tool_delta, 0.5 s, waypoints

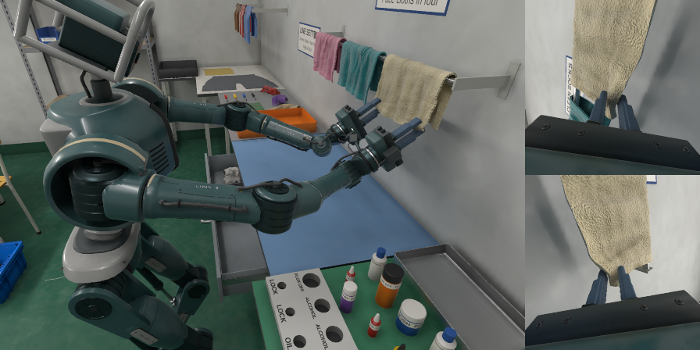R 389 292 714, 80 -57 18, -55 -82 -12, 20. L 353 297 900, 80 -57 18, 56 82 12, 20. Base. Camera 1472, 0 52 86, 100 0 0

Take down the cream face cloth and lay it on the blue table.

R500500500500500500491 L500500500500500500491 B500500500
